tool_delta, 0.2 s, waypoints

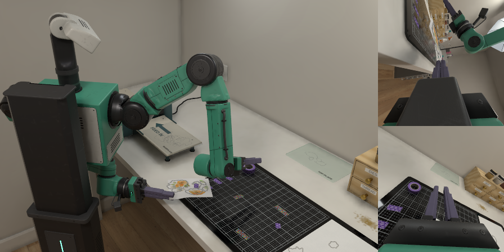R 223 725 1062, 75 32 58, 67 -38 -64, 13. L -63 787 953, 96 -2 -28, -4 -100 -6, 0. Camera 841, 0 49 87, 100 0 0

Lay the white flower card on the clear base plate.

R519490548493501514509 L533509484500507500502
